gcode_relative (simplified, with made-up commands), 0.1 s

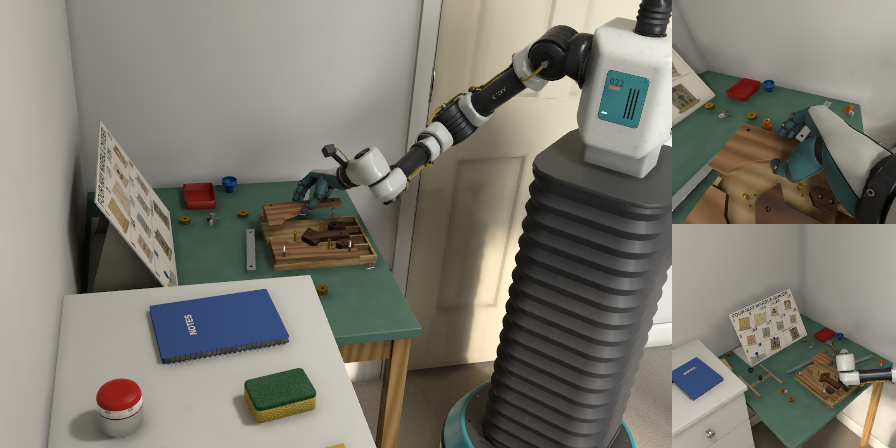R 332 -636 80, 46 -37 -81, -57 -82 4, 38, tips 15 22 124, 24 73 125, 6 76 125, -10 43 56, -22 42 51. Base. Camera 1675 403 978, -72 -50 -49, -60 80 6

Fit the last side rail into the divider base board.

G91 G1 X-0.2 Y-0.2 Z-0.6 A-0.3 B0.3 C0.5 S23.0
